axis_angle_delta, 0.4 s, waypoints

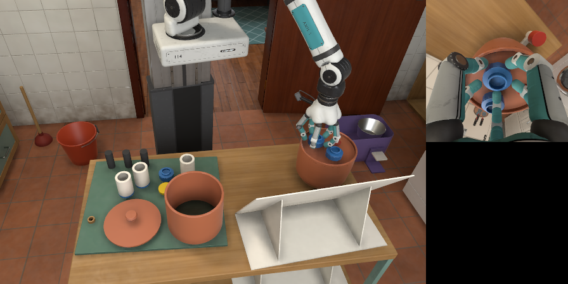R 530 333 159, 0 0 -100, 42 91 0, 57, tips 0 -37 147, 34 -12 147, 21 29 147, -22 30 147, -35 -11 146. Base. Camera 1265 -246 922, -71 21 -67, 28 96 1

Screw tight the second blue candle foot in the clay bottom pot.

position: 0.1 0.0 -0.1; rotation: -0.01 0.00 1.00 48.2; gripper: 5.7; thumb: 0.0 0.0 0.0; index: 0.0 0.0 0.0; middle: 0.0 0.0 0.0; ring: 0.0 0.0 0.0; little: 0.0 0.0 0.0
base: 0.0 0.0 0.0
